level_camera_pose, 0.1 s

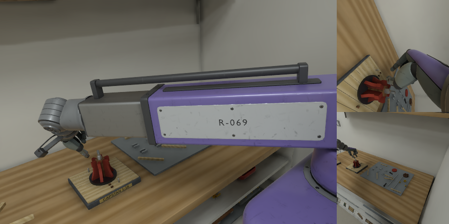R -299 382 660, 32 89 32, -68 -2 73, 3, tips 15 32 122, 15 64 122, 7 36 86, -9 32 78, -18 32 70. Base. Camera 498, -3 37 93, 100 7 0
R425596415532589532432498573003t500500500i500500500m500500500r500500500l500500500 B500500500

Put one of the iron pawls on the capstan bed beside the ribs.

R426595415532589532432498573003r500499499l501500500 B499500500
